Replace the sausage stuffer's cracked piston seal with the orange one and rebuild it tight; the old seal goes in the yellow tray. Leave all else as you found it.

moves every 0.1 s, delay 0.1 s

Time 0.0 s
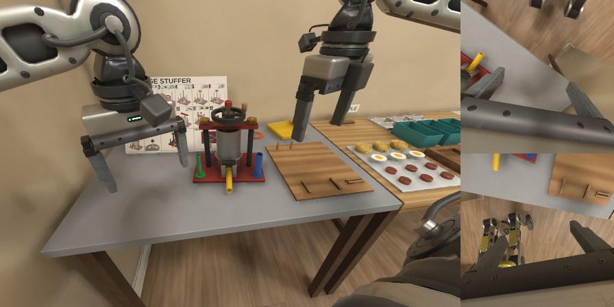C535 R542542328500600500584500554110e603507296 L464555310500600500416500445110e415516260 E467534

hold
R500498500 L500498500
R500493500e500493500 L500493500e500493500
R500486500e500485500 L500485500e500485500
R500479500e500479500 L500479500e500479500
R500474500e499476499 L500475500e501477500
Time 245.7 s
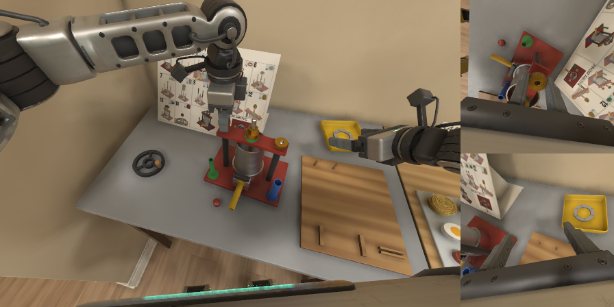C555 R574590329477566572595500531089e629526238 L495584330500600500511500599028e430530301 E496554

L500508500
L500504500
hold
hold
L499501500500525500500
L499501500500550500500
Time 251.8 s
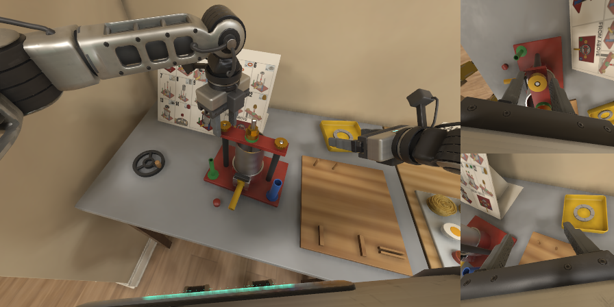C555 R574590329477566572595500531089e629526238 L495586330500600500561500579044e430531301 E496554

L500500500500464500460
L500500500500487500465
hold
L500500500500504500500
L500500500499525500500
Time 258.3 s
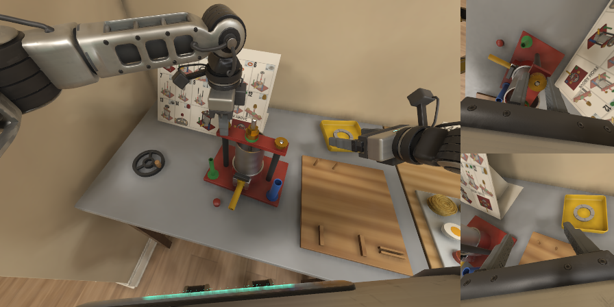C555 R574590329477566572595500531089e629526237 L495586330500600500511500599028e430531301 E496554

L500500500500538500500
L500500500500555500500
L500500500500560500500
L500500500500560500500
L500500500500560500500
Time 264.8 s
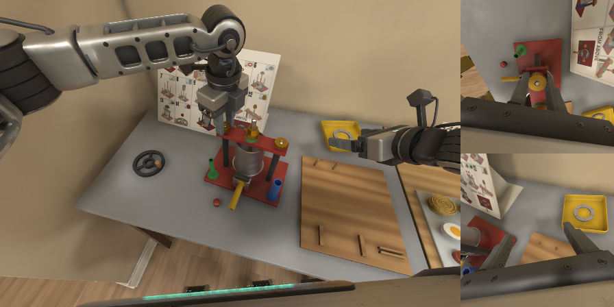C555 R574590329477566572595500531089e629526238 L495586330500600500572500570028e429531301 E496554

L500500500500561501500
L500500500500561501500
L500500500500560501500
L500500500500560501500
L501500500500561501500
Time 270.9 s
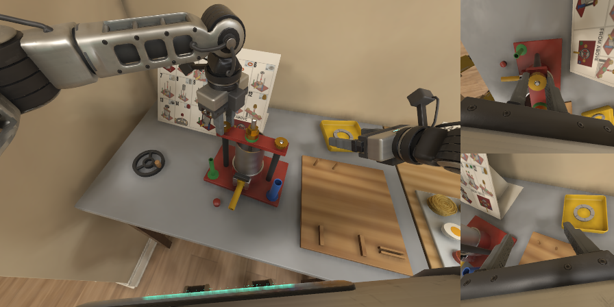C555 R574590329477566572595500531089e629526238 L495586330500600500572500570029e429531301 E496554

L500500500500560501500
L500500500500560501500
L500500500499561501500
L500500500499561501500
L501500500500560501500
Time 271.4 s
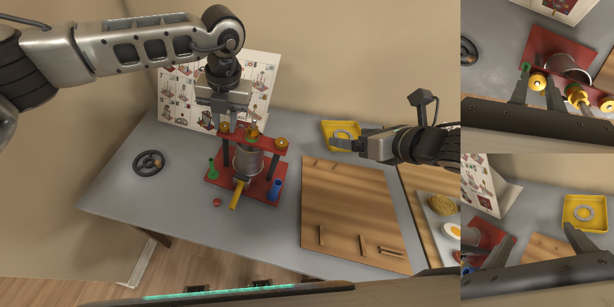C555 R574590329477566572595500531089e629526238 L495586330500600500594500466029e429530301 E496554

L501500500500560500500
L501500500500561500500
L501499500500561500500
L501499500500561500500
L501499500500561500500
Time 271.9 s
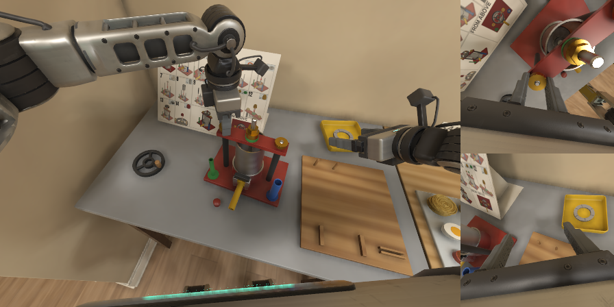C555 R574590329477566572595500531089e629526237 L495586330500600500500500400028e429530301 E496554

L501499500500560500500
L501499500500560500500
L501499499500561500500
L501499499500561501500
L501499499500561501500
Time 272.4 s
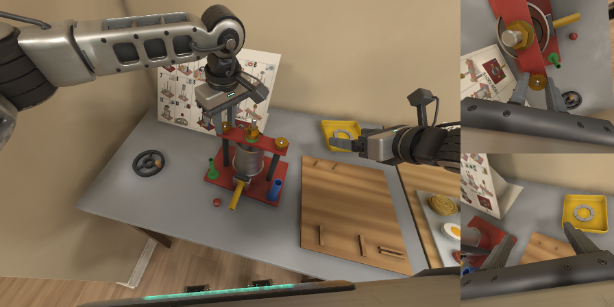C555 R574590329477566572595500531089e629526237 L495586330500600500416500446028e429530301 E496554

L500499500499561500500
L500499500499561500500
L501499500500562500500
L501499500500549500500
L501500500500525500500
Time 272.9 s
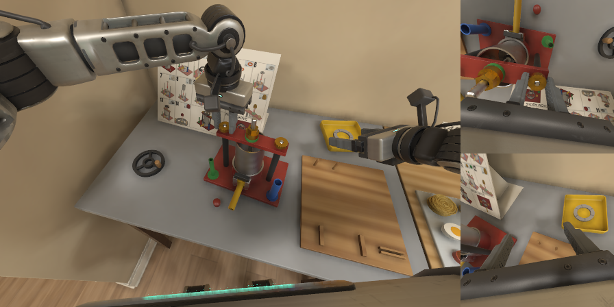C555 R574590329477566572595500531089e629526237 L495586330500600500414500551029e429529301 E496554

hold
hold
L500500499500502500519
hold
hold
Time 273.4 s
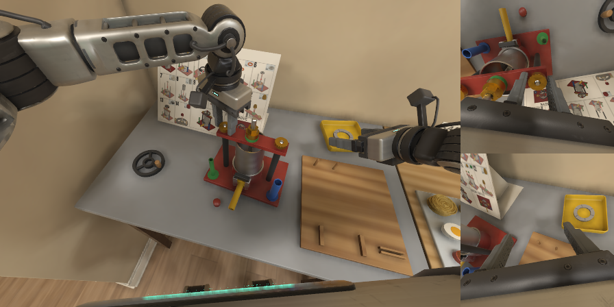C555 R574590329477566572595500531089e629526238 L495586330500600500427500569048e429529301 E496554

hold
L500499501
L500492500
L499484500500498500500
L494474500500491500500
L488470500500482500500
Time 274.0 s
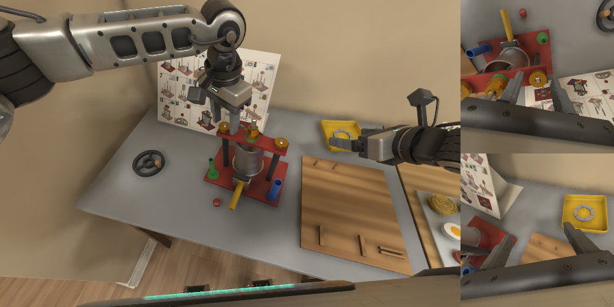C555 R574590329477566572595500531089e629526237 L495581330500600500426500567048e428526301 E496554

L477479502500474500500
L466494502500468500540
L460508503500463500540
L460516502500460500540
L463519502500458500529
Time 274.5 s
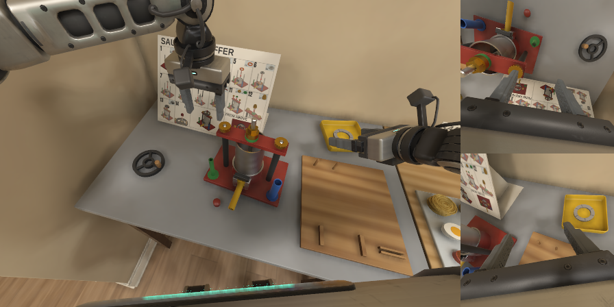C555 R574590329477566572595500531089e629526238 L481575331500600500403500525081e418524298 E496554

L465519502500457500500
L466518502500457500500
L467517502500458500500
L467517502500458500500e481504488
L468517502500457500500
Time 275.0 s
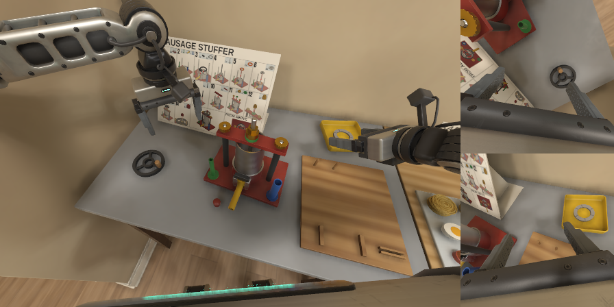C555 R574590329477566572595500531089e629526238 L462585332500600500414500449110e403529291 E496554

L468517502500457500500
L467518501500458500500
L466519502500458500500
L466522502500457500500
L466526502500457500500
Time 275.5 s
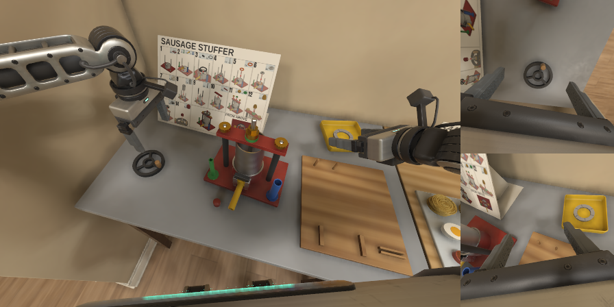C555 R574590329477566572595500531089e629526238 L445595333500600500476500403110e394533283 E496554

L467532502500458500500
L474540501500462500500
L482543501501467500500
L491535501501480501500
L497523500500492501500
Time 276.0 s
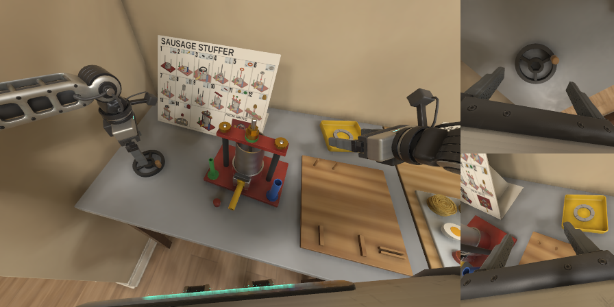C555 R574590329477566572595500531089e629526238 L430613333500600500548500412110e389541277 E496554

L501511500500498500500
L500503500
L500500500
hold
L500501500
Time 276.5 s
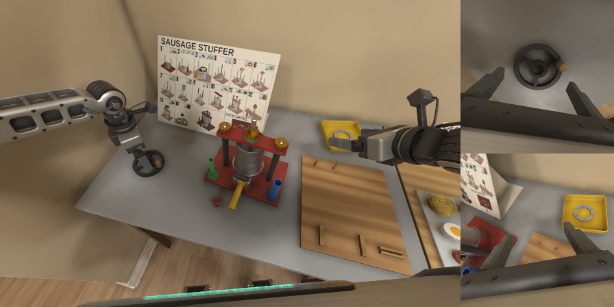C555 R574590329477566572595500531089e629526238 L429620333500600500554500416110e390544277 E496554

L500507500
L501514500
L501522499
L501526499e506507504
L500522499e505506503
